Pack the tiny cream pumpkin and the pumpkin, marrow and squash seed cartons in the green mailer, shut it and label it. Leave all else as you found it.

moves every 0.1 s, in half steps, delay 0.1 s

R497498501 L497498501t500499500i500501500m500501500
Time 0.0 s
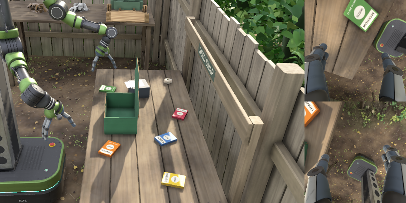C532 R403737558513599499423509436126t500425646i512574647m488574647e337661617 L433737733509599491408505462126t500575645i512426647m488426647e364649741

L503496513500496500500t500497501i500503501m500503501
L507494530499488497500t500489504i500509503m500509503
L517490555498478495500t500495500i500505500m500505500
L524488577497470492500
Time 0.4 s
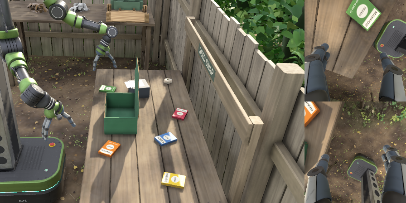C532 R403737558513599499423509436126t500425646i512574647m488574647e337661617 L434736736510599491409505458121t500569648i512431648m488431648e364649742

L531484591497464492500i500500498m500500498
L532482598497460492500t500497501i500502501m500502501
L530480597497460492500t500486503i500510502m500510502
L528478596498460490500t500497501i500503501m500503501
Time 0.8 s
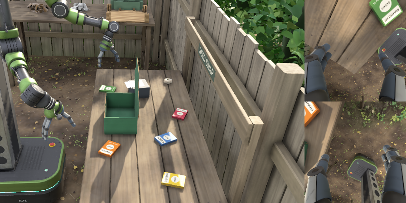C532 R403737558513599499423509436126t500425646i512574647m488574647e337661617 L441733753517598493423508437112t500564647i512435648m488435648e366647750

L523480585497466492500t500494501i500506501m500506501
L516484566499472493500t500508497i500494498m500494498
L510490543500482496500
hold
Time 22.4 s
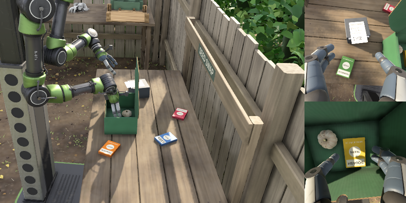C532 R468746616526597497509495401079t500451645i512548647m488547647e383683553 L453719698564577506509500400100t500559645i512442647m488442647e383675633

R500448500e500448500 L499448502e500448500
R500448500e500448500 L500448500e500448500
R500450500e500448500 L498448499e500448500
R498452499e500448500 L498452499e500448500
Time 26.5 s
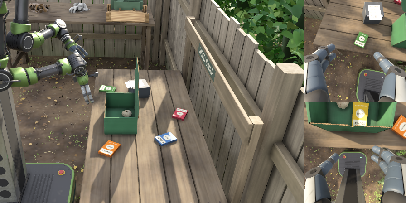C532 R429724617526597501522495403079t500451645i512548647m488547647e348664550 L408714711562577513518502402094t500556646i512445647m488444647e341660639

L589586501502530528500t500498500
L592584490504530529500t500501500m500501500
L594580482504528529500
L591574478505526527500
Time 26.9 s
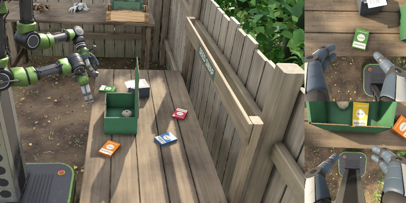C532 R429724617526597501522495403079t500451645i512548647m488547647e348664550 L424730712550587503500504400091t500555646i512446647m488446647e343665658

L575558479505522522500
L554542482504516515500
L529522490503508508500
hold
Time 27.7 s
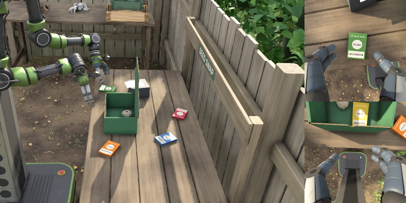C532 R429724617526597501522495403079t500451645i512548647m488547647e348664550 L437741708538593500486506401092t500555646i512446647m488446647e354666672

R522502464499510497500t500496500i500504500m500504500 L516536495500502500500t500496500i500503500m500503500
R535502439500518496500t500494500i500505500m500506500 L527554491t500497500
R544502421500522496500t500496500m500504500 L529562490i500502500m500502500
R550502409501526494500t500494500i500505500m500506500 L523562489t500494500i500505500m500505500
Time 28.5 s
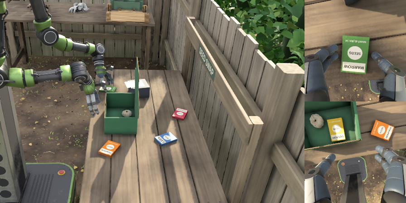C532 R444725592530595494496495400101t500440645i512558647m488558647e344664554 L443758706537593500485506401080t500548646i512452647m488451646e364664679

R545508413497528492500t500496500i500504500 L498512499t500488500i500512500m500512500
R543510418497526492500t500494500i500506500m500506500 Lt500489500i500512500m500512500
R538514423499524493500 L499504502502500501500t500498500i500500499m500501500
R535524430498524495500t500494500i500506500m500506500 L499504502t500495500i500501500m500502500
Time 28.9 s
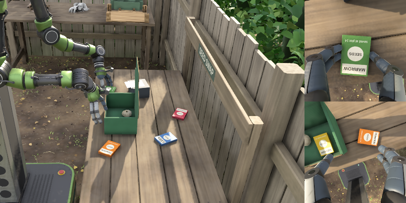C532 R452727577533594489480495402114t500434645i512565647m488565647e345664557 L443760706537593499485505401065t500543646i512461647m488460647e365664680

R533536434498524495500 L499502502t500491499i500503500m500505500
R527550440499522497500 L498494499i500504500
R523560444499520497500 L498482499t500489499i500506500m500507500
R517558457499516497500 L501462494i500507499m500508499
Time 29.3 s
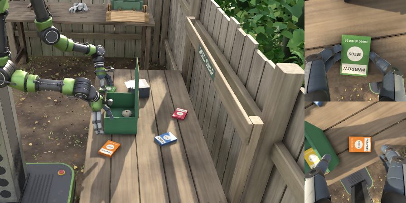C532 R457733567533593485469496405122t500430645i512569647m488569647e348665559 L443759706537593500485506401064t500541645i512460647m488459647e365664679

R509548469499512497500 L502444487t500491499m500511498
R503530481 L506430474500498500500t500491499m500513498
L511424463
R499502497 L514436462499496502500
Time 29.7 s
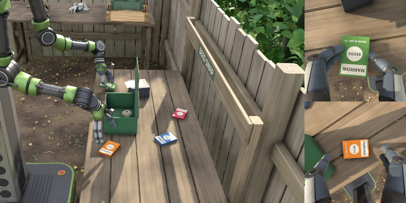C532 R459741562533593482462496407122t500430645i512569647m488569647e351665560 L444748703537593500486506401061t500540645i512464646m488458647e359665675

L513454469
L507474481
hold
hold
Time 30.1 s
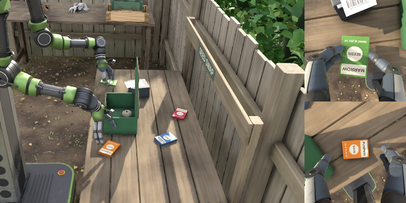C532 R459741562533593482462496407122t500430645i512569647m488569647e351665560 L446742699536593501487506401061t500540645i512464646m488458647e357665673

hold
R504516496t500501500i500501500 L507488481498498499500
R511536492t500504502i500498501m500498501 L516474459
R519554489500502500500t500504500i500498500m500497500 L529460432497496501500
R520562487t500504500i500496500m500496500 L537450411499494502500
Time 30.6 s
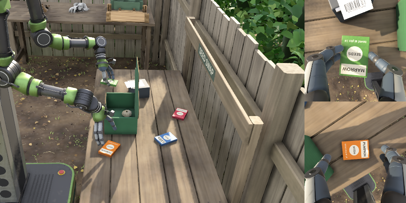C532 R461745562533593482462496407119t500432646i512568647m488568647e355666560 L448739695536593500488505401061t500540645i512464646m488458647e356666672

R516560490i500497499m500497499 L541448395499492502500
R508556493t500503499i500497499m500497499 L541448386498490499500
R504546497t500501500i500500499m500501500 L539454381498490499500
R498538499t500504501i500498501m500498501 L536460377498490499500
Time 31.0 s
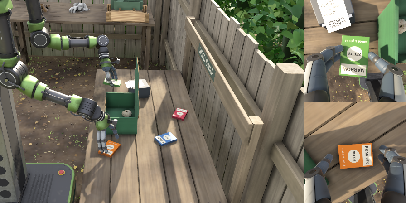C532 R463756560532593482462495408111t500436646i512564647m488563647e361666559 L456731677535594502493505400061t500540645i512464646m488458647e355666670

R498524499t500503500i500497500m500496500 L533470374498492499500
Rt500511500i500488500m500489500 L530476372498492499500
R500504500t500510499m500490499 L528482371499492497500
Rt500510500i500489500m500490500 L525486369499490497500
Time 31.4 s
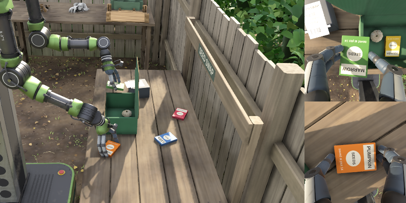C532 R463760560533593482462496408102t500440646i512560647m488559647e363666559 L461726658535594504498505400061t500540645i512464646m488458647e356666669

Rt500501500i500501500m500499500 L521494368501490498500
R498498499t500505501i500499501m500497501 L518498368501490498500
R497492501t500508501i500496501m500495501 L517504377501492498500
R497480501 L513512388499492497500
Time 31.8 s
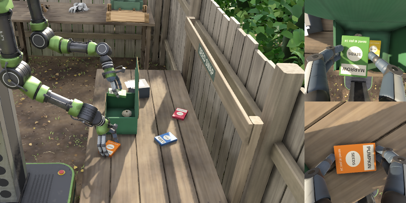C532 R464760560533593482462496408096t500443645i512556647m488557646e363666559 L466725635535593507504506400061t500540645i512464646m488458647e361665667

R500462504t500510501i500492501m500491501 L511536414500494500500
R499448506500498500500i500493500m500489501 L507562441498496504500
R501432512500496500500i500495500 L503592468498498508500
R505424516500494500500t500509501i500499500m500487501 L501606485496500509500
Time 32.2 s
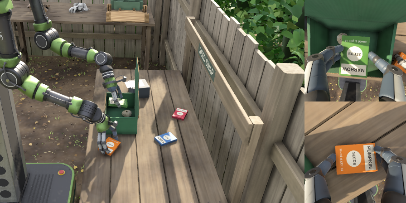C532 R464753560533593482462496408091t500446646i512550647m488557647e359666559 L468733617534594509509506401061t500540645i512464646m488458647e370663661

R507432517500494500500 L500604496496500509500
R505448516500494500500 L498590499496500507500
R502470510 L498570499
L497550501499500502500
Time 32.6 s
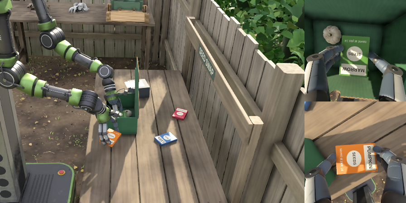C532 R465742563533593483465496406091t500446646i512550647m488557647e357666559 L469750616529596507509505400061t500540645i512464646m488458647e378661658

L497526501
L496512503
hold
hold
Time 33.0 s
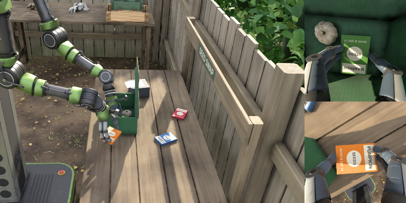C532 R465742563533593484466496406091t500446646i512550647m488557647e357666559 L469755616529595507509505401061t500540645i512463645m488459647e380660657

hold
hold
R499498502
R501498503
hold
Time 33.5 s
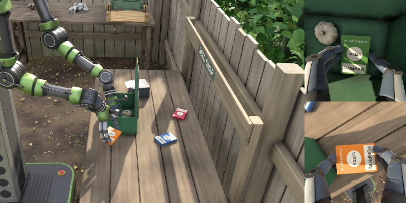C532 R465742563533593484466496406091t500446646i512550647m488557647e357666559 L469755616529595508509506401061t500540645i512463645m488459647e380660657

hold
R499498502
Li500503502
hold
Lt500493499i500502501m500509499
Lt500498500i500501500m500503500
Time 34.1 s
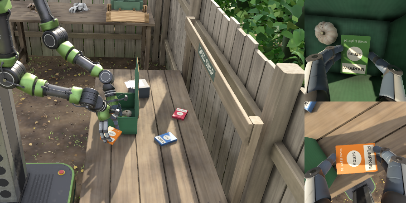C532 R465742564533593484466496406091t500446646i512550647m488557647e357666559 L469755616529595508509506401062t500540645i512463646m488458647e380660657

L497508501t500501500i500499499m500499500
Lt500502500i500498500m500498500
Lt500503500i500496500m500497500
L495500502t500504500i500495501m500496500
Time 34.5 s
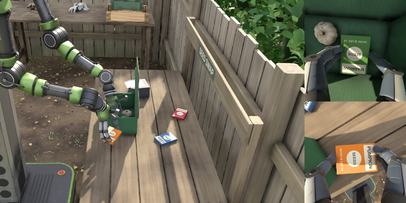C532 R465742564533593484466496406091t500446646i512550647m488557647e357666559 L469755615529595508509506401065t500542645i512463644m488456647e380660657

L496492503t500504500i500492502m500496500
L496474503t500503500i500491502
R498494504 L499452502i500493502m500501500
R501478512503496499500 L496424503i500498500
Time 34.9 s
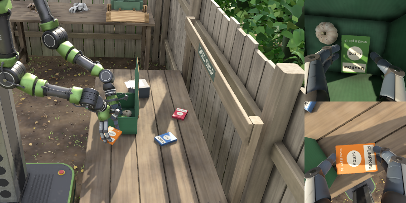C532 R465742564533593484466496406091t500446646i512550647m488557647e357666559 L469753616528596507509505400075t500546645i512454646m488452647e379661658

R507458526503490499500 L496404507i500501500
R514438549503484499500 L503402535498506490500
R518426571503478499500 L509414567496512480500
R516434597501474498500 L515434597494516472500
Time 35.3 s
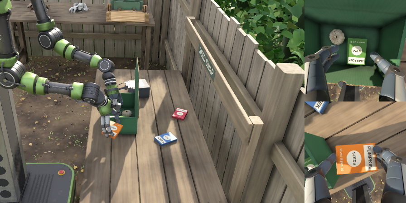C532 R467734569535593487472497404090t500446646i512550647m488557647e358666559 L469737619531595506507504400075t500546645i512454646m488454647e373663661

R512448615500470500500 L517448609492520467500
R506468628500470500500 L516458617493520465500
R503478633500470500500 L512464620492520462500
R497490632499470502500 L505468621492520462500
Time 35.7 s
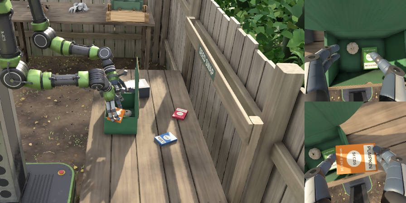C532 R470726589537593493489497401090t500446646i512550647m488557647e362666559 L473728637549587497495499400075t500546645i512454646m488454647e363665667

R495498627497472501500 L499470620493518461500
R493518608497476501500 L492470619494516462500
R495540587500480500500 L489474617494516462500
R496572554501488503500 L493472608495516460500
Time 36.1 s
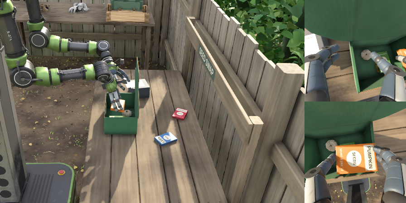C532 R469727611537593497505495400090t500446646i512550647m488557647e369665562 L473723658567573486484496401075t500546645i512454646m488454647e355666670

R498596526501494507500 L502472595495514460500
R500602509501498507500 L521468575494514462500
R499592502501500507500 L539466557494516462500
R497572501 L546468538496514467500
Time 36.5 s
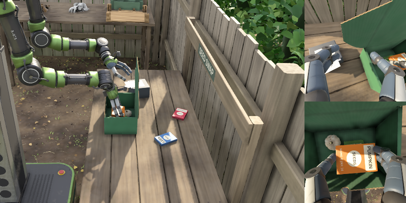C532 R469745616533594499509495401090t500446646i512550647m488557647e377664566 L476716675581553475472498404075t500546645i512454646m488454647e359665673

R498550499 L540476522497510474500
R496528498 L526484511498506486500
hold
hold
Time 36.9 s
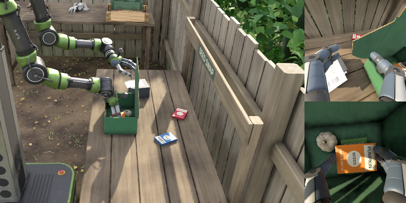C532 R469751616533594498509495401091t500446646i512550647m488557647e380664567 L482713678586543471468500405075t500546645i512454646m488454647e364665675

R496504498
hold
hold
hold
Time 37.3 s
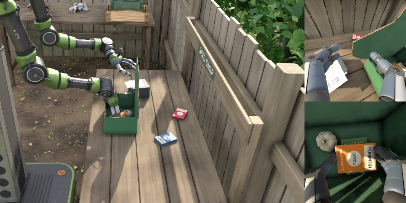C532 R469751616533594498509495401091t500446646i512551647m488557647e380664567 L482713678586543470467500405075t500546645i512454646m488454647e365664676

hold
L499498497
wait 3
Rt500506500m500490501
R496504498t500502500m500497500
Rt500499500i500501500m500501500
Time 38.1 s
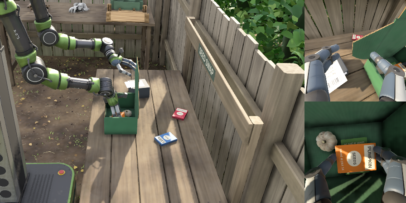C532 R469751616533594498509495401091t500446646i512551647m488558647e380664567 L482713678585543470467500405075t500546645i512454646m488454647e365664676

Rt500498500i500502500m500502500
R499498497t500497500i500504500m500503500
R499490497t500500501i500501500m500499500
R499468497t500497500i500504500m500502500
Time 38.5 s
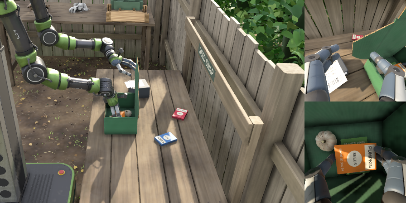C532 R469752616533595498509495401095t500444646i512552647m488561647e380664567 L482713678585543470467500405075t500546645i512454646m488454647e365664676

R496448498t500501500i500501500m500497500
R498418495501500498500t500500499i500503500m500496500
R502398487503498495500t500502499i500499500
R511400463507492486500t500499500m500499500
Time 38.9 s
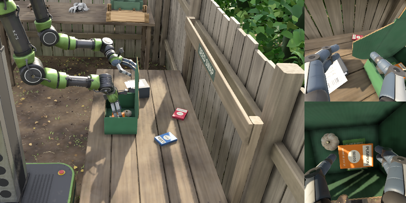C532 R469744616533594499509496401096t500444646i512555647m488559647e377664566 L482713678585543470467500405075t500546645i512454646m488454647e365664676

R521414439510486476500t500504500i500495500m500497500
R528442420513482469500i500497500m500496500
R531462410513480464500t500505500i500495500m500495500
R528474407514478462500t500504500m500495500
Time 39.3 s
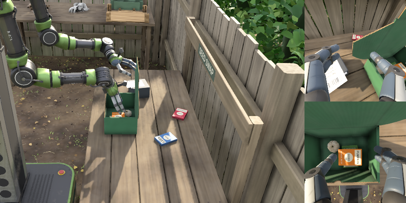C532 R473728606546589508517500401089t500447646i512552647m488555646e367666561 L482713678585543470467500405075t500546645i512454646m488454647e365664676

R528478407514480462500t500505500i500495500m500494500
R524476407512480461500t500505500i500496500m500494500 L498500499
R523474409512482461500m500495500
R522472415513482460500t500504500i500497500
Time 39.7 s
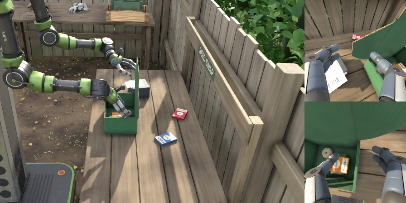C532 R478724592560577521529503404079t500452646i512547647m488549646e365666559 L482713678585543470467500405075t500546645i512454646m488454647e365664676

R527470422513482460500t500501500i500499500
R536466437513482460500
R544464452512482461500m500499500
R546466469510484467500
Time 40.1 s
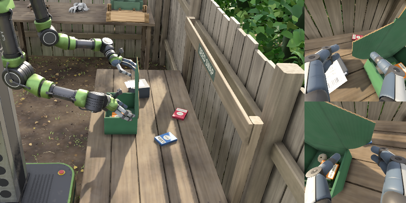C532 R483719578574558534540503408075t500454646i512545647m488546646e367666558 L482713678585543470467500405075t500546645i512454646m488454647e365664676

R542470483507486472500
R526480493
R513490497502496492500
hold
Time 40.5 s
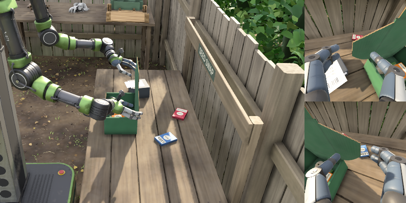C532 R491713574579543544548500412075t500454646i512545647m488546646e375665555 L482713678585543470467500405075t500546645i512454646m488454647e365664676

hold
hold
hold
hold
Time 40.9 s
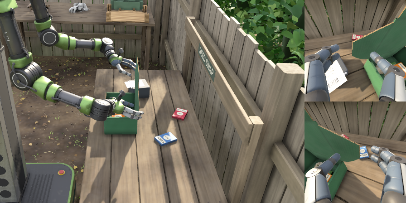C532 R491713574579542544549500413075t500454646i512545647m488546646e376665555 L482713678585543470467500405075t500546645i512454646m488454647e365664676

R512498512 L514498489
R522498524500502500500 L527498478i500501500m500501500
R522498542500504500500 L530498461500498500500
R511500550500506500500t500501500m500499500 L521498453500494500500t500499500
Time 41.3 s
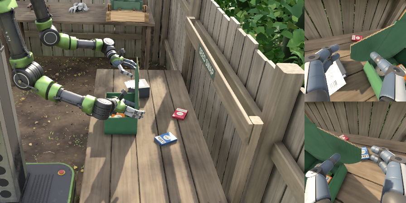C532 R494713577579542544548500412075t500454646i512545647m488546646e377664555 L485713676586543471467500405074t500546645i512454646m488454647e366664676

R498500550500514500500i500499500 L508498448500486500500i500501500m500501500
R487498545500524500500i500499500 L495498451501476498500
R480498532500536500500t500504500i500497500m500497500 L485498463499466497500t500496500i500503500m500503500
R477496520501542498500t500508500i500493500m500493500 L481498475499460497500t500498500m500503500
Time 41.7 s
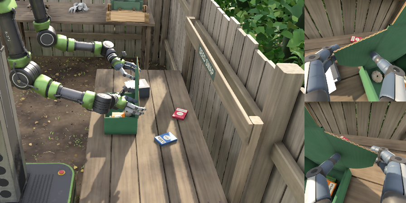C532 R494713585583543535539500408073t500455646i512545647m488545646e373665558 L487713667588543479477500403073t500545645i512455646m488455647e363665673

R474498512501544498500t500513499i500490500m500489500 L478498485500456500500t500495500i500504500m500504500
R472498511501542498500t500516498i500487499m500486499 L476498486500458500500t500491500i500507500m500508500
R462498513500530500500t500511498i500489499 L464498482500468500500t500487498i500511499m500512499
R451498514500518500500t500499500i500499500m500499500 L453498477498480499500t500486498i500513499m500514499
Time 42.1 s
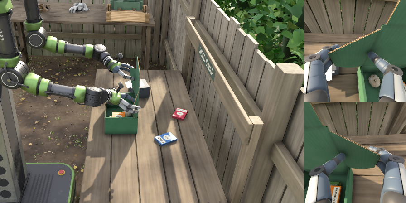C532 R490713587590542513514500401052t500469644i512537646m488539646e361666559 L483713665590543502502500400064t500538645i512457646m488456646e352666669

R445500517500506500500t500492502i500500501m500497501 L448500474500492500500t500487497i500516498m500517498
R446500520500498500500t500495502i500498501m500495501 L450500471501502498500t500491499i500512499m500514499
R450498524501492498500i500495501m500492501 L453498468501508498500t500507502i500500501m500502501
R453498528501488498500t500504500i500499500m500499500 L458498463500512500500t500505503i500497502
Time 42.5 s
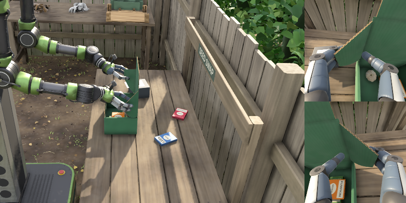C532 R480713590590543510511500401053t500465646i512535647m488536647e350665558 L474713660590542505506500400037t500525643i512472645m488469646e340665668

R459500533500486500500t500504499i500498499m500498499 L464498460500514500500t500506502i500498501m500501501
R463500538500484500500t500508498i500495499m500494499 L470500456500516500500t500499501i500503501m500501500
R472498539500482500500t500512497i500491498m500488498 L477500455498518499500t500497499i500503499m500504499
R476498539500482500500 L484500456498518499500t500492498i500506499m500507499
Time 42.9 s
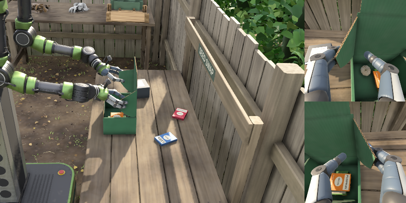C532 R475713596589542517519500402046t500471644i512533646m488535647e347665557 L469713654591543499498500400045t500530646i512469647m488465647e337665668

R484498537500484500500t500508498i500492498m500492498 L491498460500516500500t500488497i500510498m500511498
R488498534500486500500i500494499m500495499 L494498466500514500500t500487496i500512497m500511498
R494498521t500510498i500487498m500489498 L496498476t500488497i500514497m500512498
Rt500509498i500487498 Lt500491498i500513498
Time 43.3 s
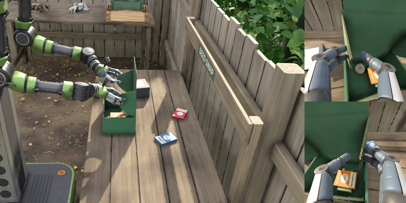C532 R472713602587543526528500404026t500482642i512526645m488524645e347665557 L468713646590542490489500401021t500515641i512476645m488478645e337665669

Rm500492499 L497498496500502500500t500511504i500499502m500497502
Rt500488505i500503502m500505503 Li500495502
R497500501t500486505 Li500494502
R497500501i500506502 L498500499
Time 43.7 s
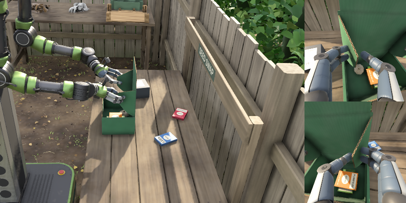C532 R472713603587542526529500404027t500479645i512524647m488522646e347665557 L467713646590542489488500401033t500525645i512474647m488476646e337665669

Ri500503501
Rt500498500
hold
Ri500499500 Li500503499
Rt500501500i500498500m500499500
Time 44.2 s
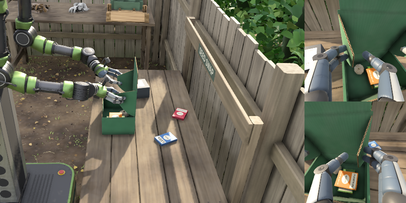C532 R472713603587542526529500404035t500474645i512528648m488524647e347665557 L468713646590543489488500401035t500526645i512472648m488475647e337665669

R503500495t500505499i500495499m500496499 L500498504500498500500t500496499i500506498m500503499
R507500490t500509497i500491497m500493498 L503498508500496500500t500491497i500510497m500507498
R511498483500502500500t500514495i500487496m500489496 L505498513500494500500t500485495i500514496m500512497
R513498482500504500500t500513495i500488496m500490496 L505498516500492500500t500486495i500514496m500511497
R514498480500506500500t500511496i500489497m500491497 L506498519500492500500t500489496i500512497m500509497
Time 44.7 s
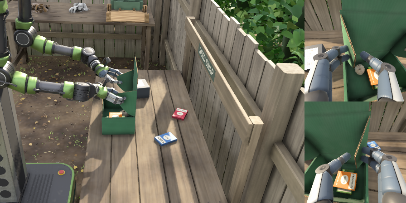C532 R473713601587543526528500404020t500482643i512521645m488518645e348665557 L468713647590543491490500401021t500518643i512478646m488481645e337665669

R512498481t500505498i500494498m500495499 L505498516501492498500t500496499i500507498m500504499
R511498483500504500500t500503499i500495499 L504498515501492498500t500498499i500505498m500502499
R509498487500504500500t500503499i500495499m500497500 L503498513500492500500t500500501i500503499
R506498492i500496499m500497499 Lt500500502i500504500m500502501
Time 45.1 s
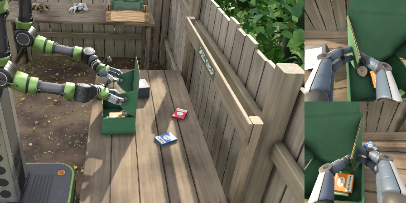C532 R476713598587543523525500403003t500492639i512513643m488511643e349665558 L470713651591542496495500400003t500509640i512487643m488489643e337665669

Rt500507498i500492498m500492498 L500498504500498500500t500503503i500501501m500499502
Lt500502502i500501501m500500502
Lt500499500i500502500m500502500
Rt500507498i500493498m500492498 L498500499t500496498i500505499m500504499
